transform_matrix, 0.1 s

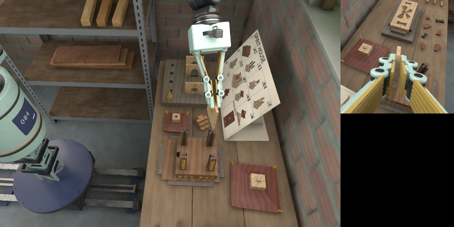R 913 -60 307, 14 -73 -67, -98 -19 0, 7. Camera 812 -578 941, -5 59 -81, 100 6 -2
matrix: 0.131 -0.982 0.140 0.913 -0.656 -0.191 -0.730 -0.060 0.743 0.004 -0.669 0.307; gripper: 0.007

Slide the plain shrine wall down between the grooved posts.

matrix: 0.036 -0.998 0.050 0.921 -0.656 -0.061 -0.753 -0.106 0.754 -0.006 -0.657 0.301; gripper: 0.000
